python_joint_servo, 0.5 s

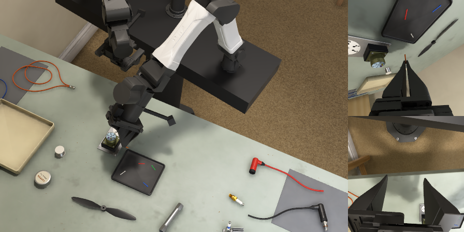R joints 50 34 81 67 88 49, 271 19 110, -5 1 -100, -2 100 1, 75. L joints 13 25 107 7 91 -29, 534 213 89, 64 -13 -76, 55 77 32, 3. Camera 1047 643 1225, -50 -27 -82, -57 82 8
right.servo_j([0.880, 0.590, 1.412, 1.163, 1.529, 0.863])
right.gripper.move(0.075)
left.servo_j([0.230, 0.432, 1.875, 0.128, 1.585, -0.501])
left.gripper.move(0.003)

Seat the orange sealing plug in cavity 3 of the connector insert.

left.servo_j([0.325, 0.403, 2.266, -0.637, 1.575, -0.045])
left.gripper.move(0.002)
